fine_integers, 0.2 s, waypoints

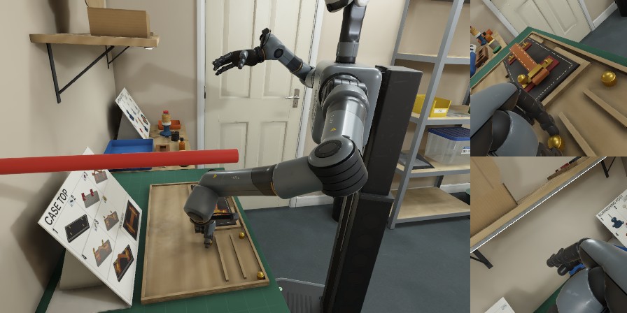R 461 -119 1330, 35 85 -40, 91 -40 -5, 96, tips 17 -13 122, 29 106 123, 6 107 125, -18 107 121. L 414 316 844, -1 0 -100, -26 96 0, 4, tips 16 -31 123, 25 -60 125, 6 -44 65, -13 -41 58. Base. Camera 218 1036 1440, 15 -91 -38, -98 -19 5
46067,-11864,132951,-18634,-11703,-11788,9600,1684,-1269,12194,2905,10595,12350,560,10699,12461,-1797,10678,12108,41410,31605,84424,4164,-31039,-50,419,1572,-3131,12330,2466,-5993,12479,560,-4407,6547,-1337,-4104,5763,0,0,0

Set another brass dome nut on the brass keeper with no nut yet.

46107,-11841,132945,-18637,-11703,-11785,9600,1682,-1267,12195,2905,10593,12351,560,10697,12462,-1797,10676,12109,41445,31624,84312,4168,-31047,-66,0,1837,-4149,12060,2377,-5128,12150,560,-4508,6365,-1337,-4210,5669,2,3,1
